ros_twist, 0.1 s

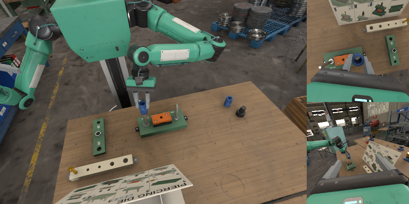R 499 -273 418, 37 91 -16, 93 -38 2, 110. L 521 142 200, 32 -11 -94, -35 -94 -1, 33. Base. Camera 963 132 697, -67 9 -74, 21 97 -8

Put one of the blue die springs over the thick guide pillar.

right_twist: {linear: {x: 0.000, y: 0.000, z: 0.000}, angular: {x: 0.00, y: 0.00, z: 0.00}}
right_gripper: {position: 0.110}
left_twist: {linear: {x: -0.035, y: -0.002, z: -0.016}, angular: {x: 0.00, y: 0.00, z: 0.00}}
left_gripper: {position: 0.000}
cmd_vel: {linear: {x: 0.000, y: 0.000}, angular: {z: 0.00}}
